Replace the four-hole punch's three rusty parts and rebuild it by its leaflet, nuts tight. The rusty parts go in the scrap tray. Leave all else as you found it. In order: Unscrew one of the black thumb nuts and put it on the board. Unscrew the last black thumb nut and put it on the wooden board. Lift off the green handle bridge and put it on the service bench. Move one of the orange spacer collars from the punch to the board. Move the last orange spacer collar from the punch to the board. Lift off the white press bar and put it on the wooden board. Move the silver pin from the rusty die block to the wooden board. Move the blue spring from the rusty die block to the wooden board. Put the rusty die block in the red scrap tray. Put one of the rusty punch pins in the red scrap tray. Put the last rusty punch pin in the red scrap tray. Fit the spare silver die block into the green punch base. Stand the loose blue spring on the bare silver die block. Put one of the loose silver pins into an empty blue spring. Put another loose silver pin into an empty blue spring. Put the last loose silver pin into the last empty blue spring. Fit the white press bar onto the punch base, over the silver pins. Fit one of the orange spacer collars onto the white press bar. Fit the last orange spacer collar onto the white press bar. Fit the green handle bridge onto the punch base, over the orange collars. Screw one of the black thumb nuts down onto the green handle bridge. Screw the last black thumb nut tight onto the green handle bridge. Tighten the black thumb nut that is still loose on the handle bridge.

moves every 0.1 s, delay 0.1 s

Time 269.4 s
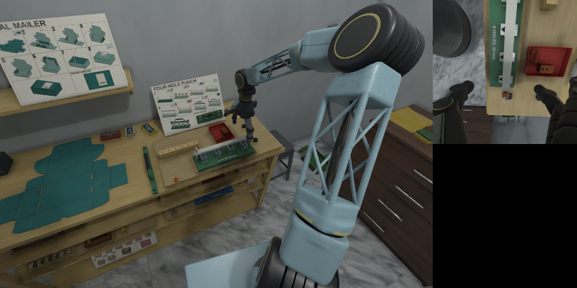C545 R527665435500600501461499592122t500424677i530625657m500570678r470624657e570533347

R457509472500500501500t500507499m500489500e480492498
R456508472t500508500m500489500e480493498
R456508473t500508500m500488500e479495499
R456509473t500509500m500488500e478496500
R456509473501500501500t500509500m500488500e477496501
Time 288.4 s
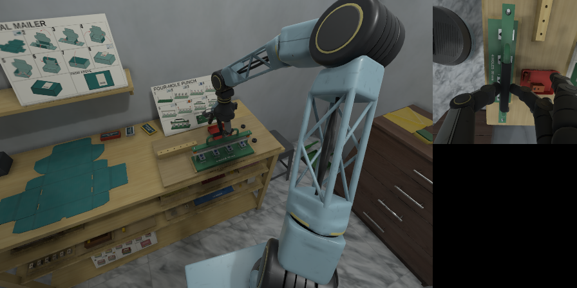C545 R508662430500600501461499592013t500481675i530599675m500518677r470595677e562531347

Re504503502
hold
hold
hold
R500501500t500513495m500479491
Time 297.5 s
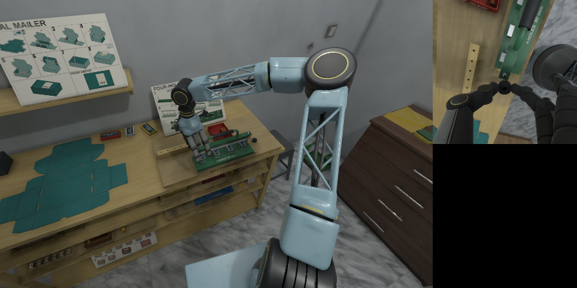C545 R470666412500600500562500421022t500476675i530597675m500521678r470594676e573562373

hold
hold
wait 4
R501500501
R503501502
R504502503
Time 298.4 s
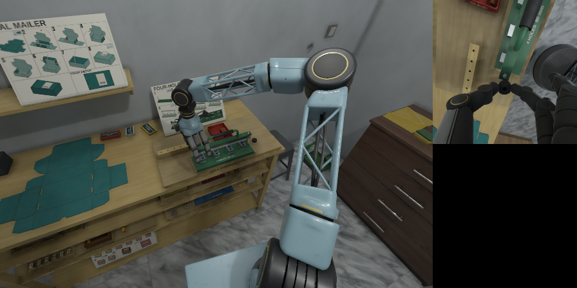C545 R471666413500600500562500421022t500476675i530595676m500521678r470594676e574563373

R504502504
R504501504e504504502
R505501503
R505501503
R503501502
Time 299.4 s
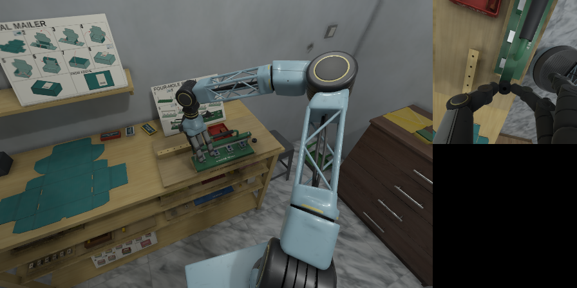C545 R473669415500600500562500421022t500476675i530595676m500521678r470594676e576565374

R500504500
hold
hold
R500500500500508500500
R500500500500517500500
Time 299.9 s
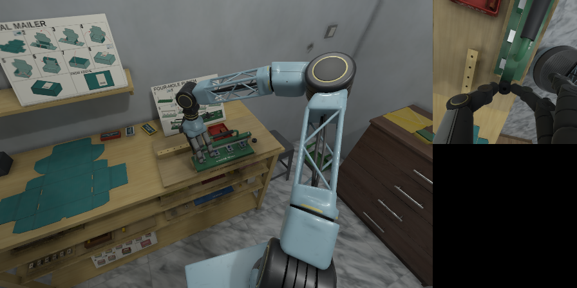C545 R473671415500600500560500420022t500476676i530595676m500521678r470594676e575565374

R500500500500529500500e493489495
R500500500500539500500
R499500500500543500500
R500500500500543500500e488482491
R500501500500543501500
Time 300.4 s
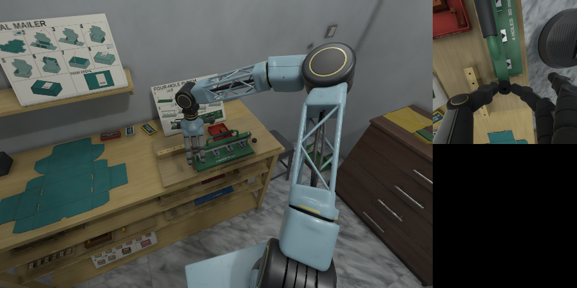C545 R473671415501600501499501400022t500476676i530595676m500521678r470594676e569556370

R500501500499544501500
R500500500499545500500
R500500500500545500500e484483489
R500501500500545500500
R500501501500545500500
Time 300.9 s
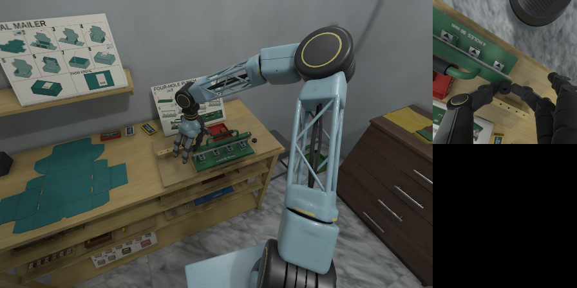C545 R473670415500600500424500435022t500476676i530595676m500521678r470594676e561546364

R500500501500546500500
R500501500500547500500e483486489
R500501500499547500500
R501501501499547501500
R501501500500547500500
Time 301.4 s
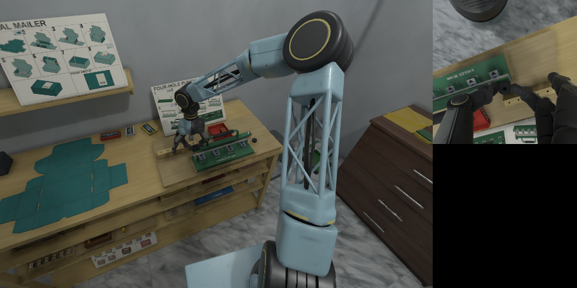C545 R473670415500600499402500518022t500476675i530595676m500521678r470594676e550537357

R501501500500547500500
R501501500500547500500e482490490
R501501500500547500500
R501501500500547500500
R501501500500547500500
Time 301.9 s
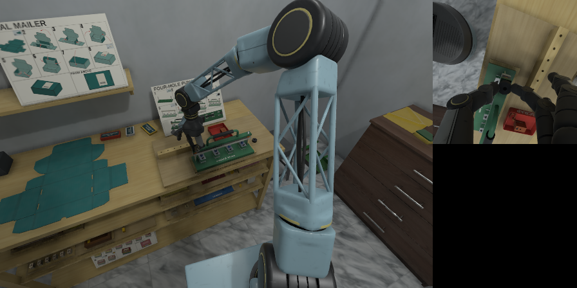C545 R473670415500600500454500589022t500476675i530595676m500522678r470594676e539531350

R501502500499547500500e483494491
R501501500499547500500
R501501500500547500500
R501501500500538500500
R501501500500519500500
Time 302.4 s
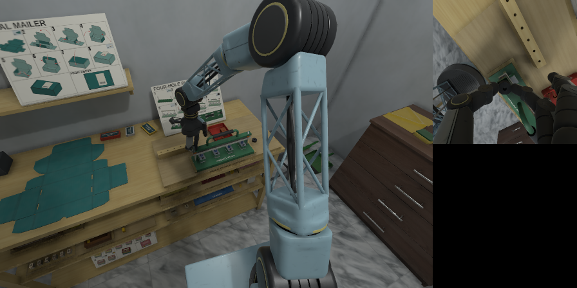C545 R473670415499600500540500592022t500476676i530595676m500521678r470594676e530528345

R501501500500505500500
R501501499
hold
Rt500508497m500488496
R501499499t500501500m500499500
R500498499500498500500t500499500m500501500
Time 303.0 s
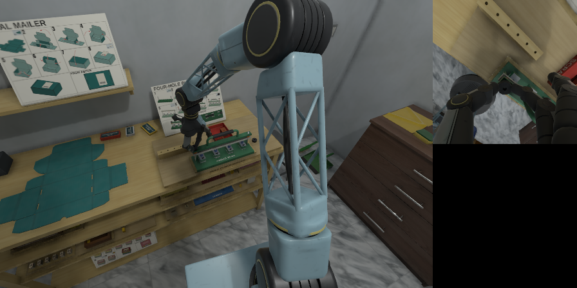C545 R473670415499600500549500587023t500475676i530595676m500522678r470594676e529527344

R500499499500495500500
R500499500500485499500t500499500e508502506
R500500500500468499500m500500499
R501500500500456500500t500496499i500502499m500503499r500502499
R500500500500452500500t500496499
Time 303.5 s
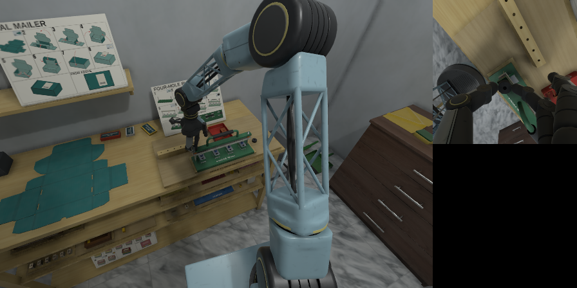C545 R473670415500600500508500600028t500473676i530595675m500525678r470594676e534529347

R500500500500452500500m500503500
R500500500500452500500t500499500i500511494r500511494e521510512
R500499500500452500500i500519490r500515492
R501500500500452500500i500518490r500521488
R500500500500452500500i500514490
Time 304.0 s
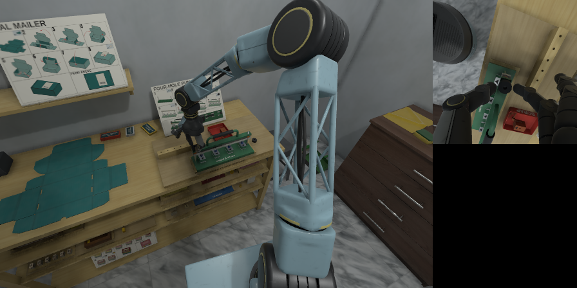C545 R473670415500600500425500566033t500471675i530613666m500527678r470610668e545533353

R500500500500453500500i500510492r500511492e521513513
R500500500500454500500i500508493r500508493
R500501500500455499500i500506495r500506495
R500500500501455499500r500505496e519515513
R500500500500454500500
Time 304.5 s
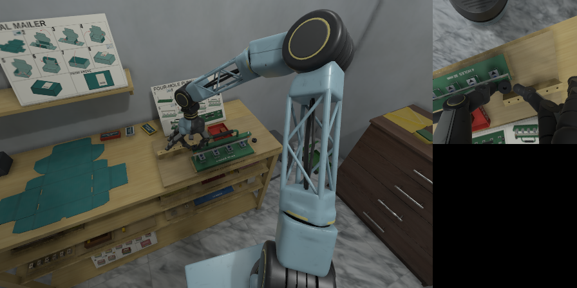C545 R473670415501600500402501483033t500471675i530624658m500528678r470624657e556541360

R501500500500454500500
R500500500500455500500
R499500499500455500500e517519512
R500501500500455500500
R500501500501455500500
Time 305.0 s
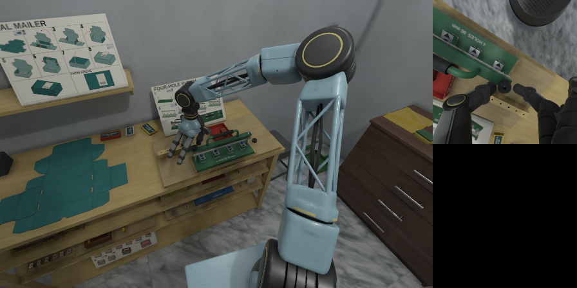C545 R473670415500600500451500413033t500471675i530624657m500528678r470625657e565551366

R500499500501456500500e515519511
R500499500500457500500
R500501501500457500500
R499501500501456500500e512521510
R500500499501456500500
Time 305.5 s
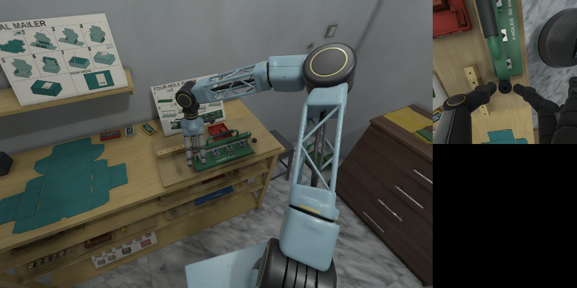C545 R473670415500600500533500406033t500471675i530624657m500528678r470625657e573561372

R501500500500457499500e511520509
R500500500500458499500
R499500500500460500500
R500500500500475500500e506512505
R500500500501491500500
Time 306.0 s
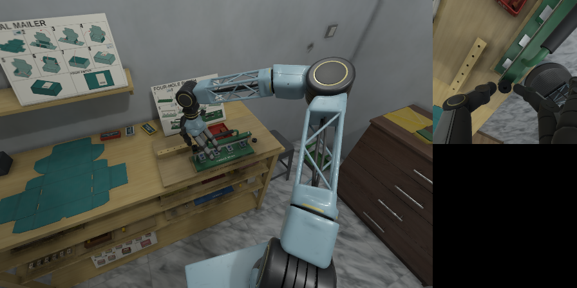C545 R473670415500600500587500450033t500471675i530624657m500528678r470625657e578571376

hold
R500500499500501500500
hold
R500500500t500504500m500496500
R499499499
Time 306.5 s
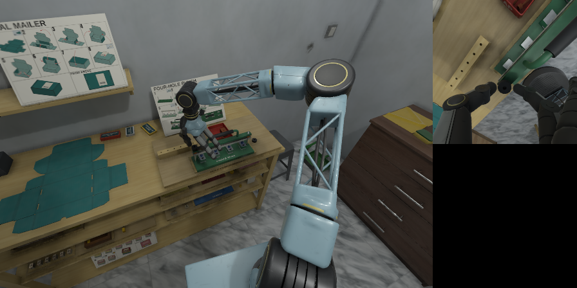C545 R473670415500600500587500451033t500471675i530624657m500527678r470625657e578571376

R499499499500503500500
R499500500500507500500t500504500m500496500
R500500500500520500500t500504501m500496501
R500500500500534500500m500501500e493486494
R500500500500541500500t500501500m500498499
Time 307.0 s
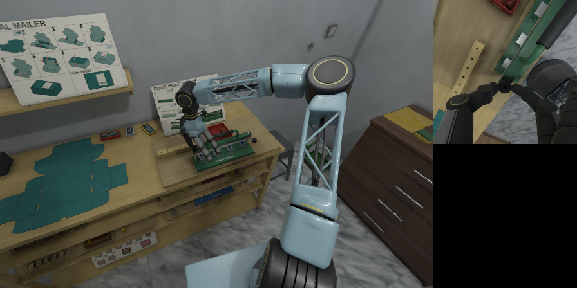C545 R473670415500600501569500427025t500476676i530624657m500524679r470625657e576567375

R500500500499543500500t500504498i500497503m500492497r500496504
R500500500499544500500t500507497i500493506m500485495r500493506e490482492
R501500500500544500500t500508497m500485495r500493506
R501500500500544500500t500510497i500492506m500485495r500492506
R500500499500544500500t500509497i500492506r500492506e488482490
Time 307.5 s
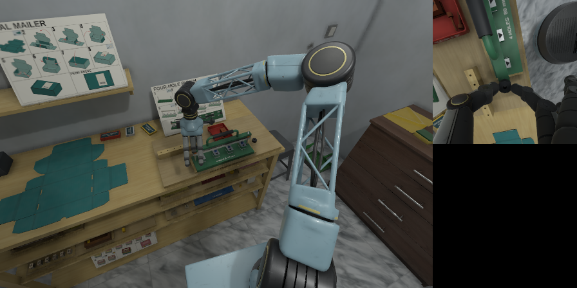C545 R473670415501600500491500400023t500476676i530617663m500522678r470618663e569555369

R500500500500544501500i500492506r500492506
R500500500499544501500i500492505r500492505
R500500499499545500500i500492505r500492505
R500501499499545500500i500492505r500492505e484483489
R500500499500545500500i500492505r500492505
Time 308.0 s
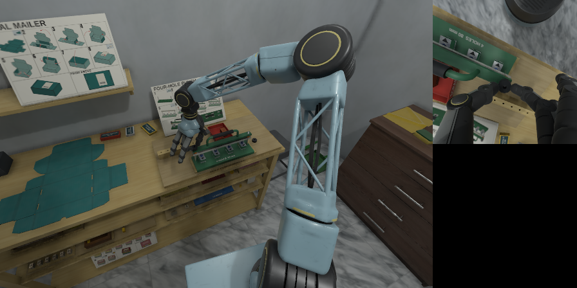C545 R473670415501600500419500441022t500476676i530605671m500522678r470606671e560546363

R500500499500546500500e484485489
R500501499499546500500
R500501499499545501500
R500501498500545501500
R500501498500546500500
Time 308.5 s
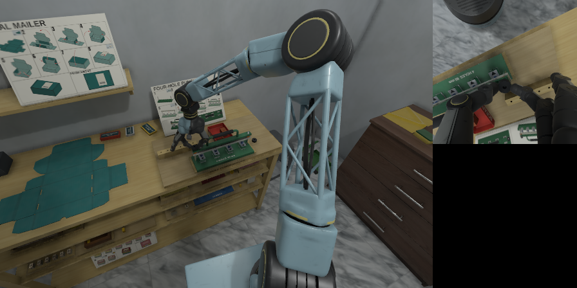C545 R473670415500600500403500525022t500476676i530600675m500522678r470600675e550537357

R499501499499547500500e482489490
R499501499499547500500
R499501498500548501500
R499501498500548500500e482490488
R499501499500548500500
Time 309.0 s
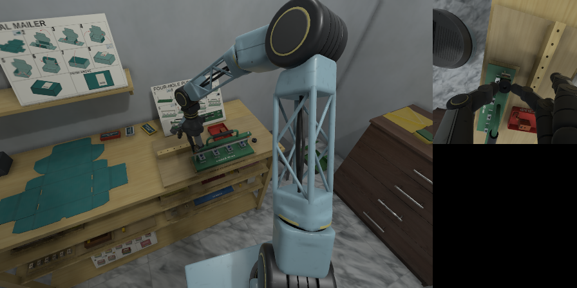C545 R473670415500600500461500592022t500476675i530600675m500522678r470600675e540531351

R499501499500548500500
R498501499500548500500
R498501499500547501500e483494492
R499501499500538501500
R499501499500519500500
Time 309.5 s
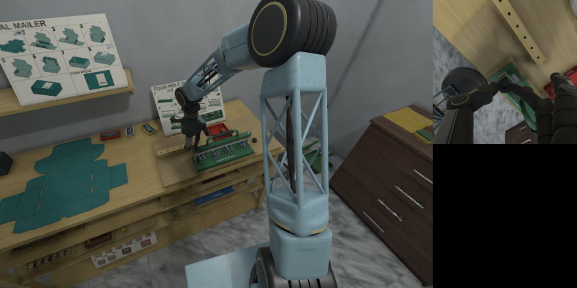C545 R473670415499600500545500589022t500476675i530600675m500522678r470600675e530528345

hold
R499501500500500500500
hold
Rt500505499m500492498
Rt500501500m500499500
Rt500499500m500501500
hold
Rt500499500m500500499
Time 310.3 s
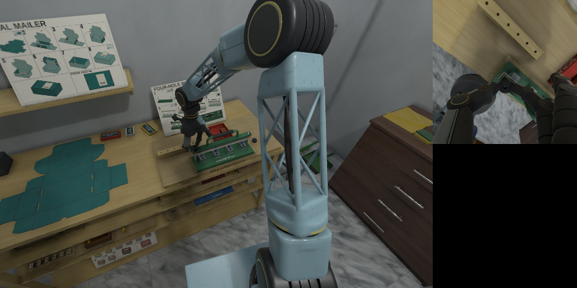C545 R473670415500600500549500587026t500475676i530600675m500524678r470600675e529527345

Rt500498500m500501500
R500501500t500496500m500503500
Rt500496500m500503500
hold
Ri500512493m500501500r500512493
R500500500500498500500i500518488r500515491
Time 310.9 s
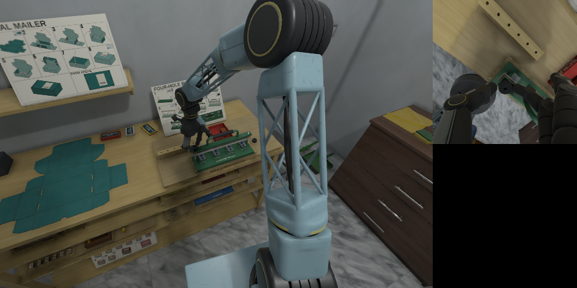C545 R473670415500600500549500587033t500471676i530602674m500528678r470602674e529528345

R500500500500496500500t500499500i500518487r500513491
R500500500500486500500i500514489r500508494
R500500500500469500500i500509492r500505496
R500500500500456500500i500506495r500507495e518506509
R500499500500452500500r500513489
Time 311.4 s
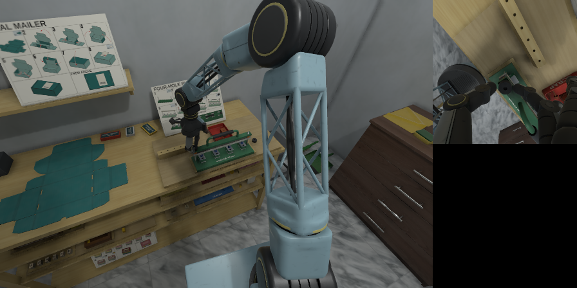C545 R473670415500600500507500600034t500470676i530623658m500528678r470614666e534529348

R501500500500452500500r500510491
R500500500500452500500r500506494e521509512
R500500500500452500500r500503498
R501500500500452500500
R500500500501453500500e521512512
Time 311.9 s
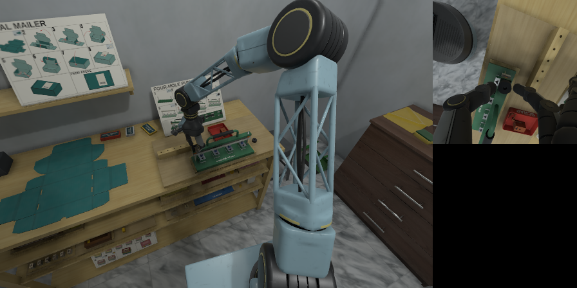C545 R473670415500600500424500566034t500470676i530624657m500528678r470625657e545534354

R500500500500454500500
R500500500500454500500
R500500500500454500500
R500500499500455500500e519515512
R501500500500455500500
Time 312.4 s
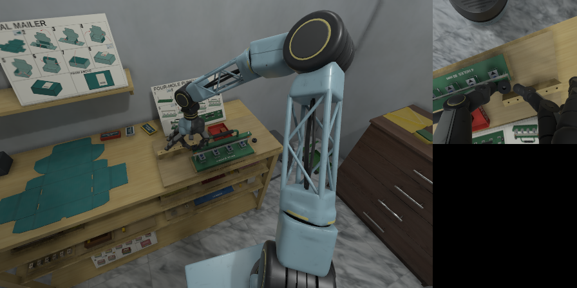C545 R473670415500600500402500483034t500470676i530624657m500528678r470625657e556541360

R500501500501454500500
R499500500501454500500e518518513
R500500500500455499500
R501500501500455499500
R499500500500455500500e516520511
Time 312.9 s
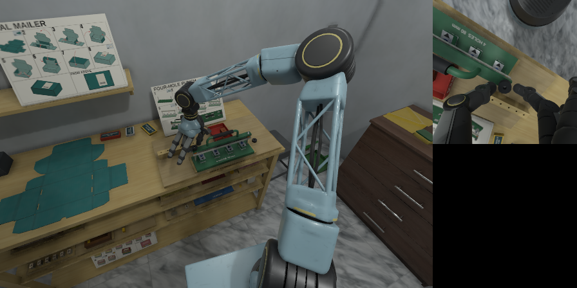C545 R473670415501600500451500413034t500470676i530624657m500528678r470625657e565551367

R500500499500456500500
R501501500501457500500e515520511
R499500500501457500500
R500500500500457500500
R500500500500457500500e512521509
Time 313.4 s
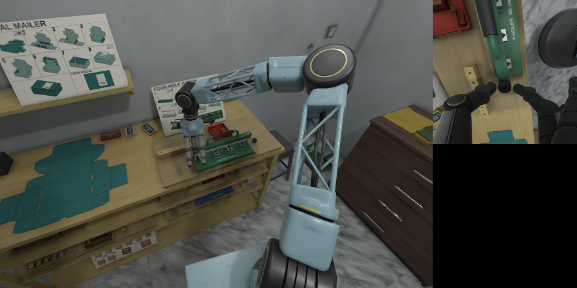C545 R473670415500600500533500405034t500470676i530624657m500528678r470625657e573562372

R500500500501457500500
R500500500501457500500
R500500500500460499500e508519509
R500500500500475499500
R500501500500491500500
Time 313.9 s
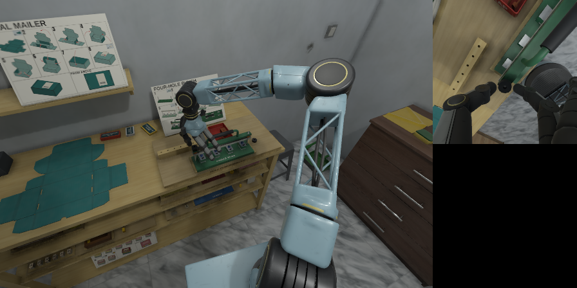C545 R473670415500600500587500450034t500470676i530624657m500528678r470625657e578571376

hold
hold
Rt500501500m500499500
Rt500505500m500495500
hold
Rt500505500m500495500
